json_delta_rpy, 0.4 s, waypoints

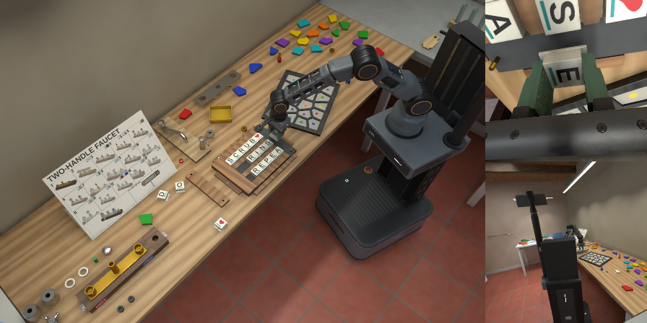R 553 -226 61, 1 1 -100, 32 -95 0, 33. Base. Camera 1183 682 1419, -26 -51 -82, -88 47 -1

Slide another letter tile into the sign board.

{"arm": {"position": {"x": 5.6, "y": -1.6, "z": -30.1}, "rotation": {"roll": -0.2, "pitch": 0.2, "yaw": -0.6}, "grip": 0.23}}
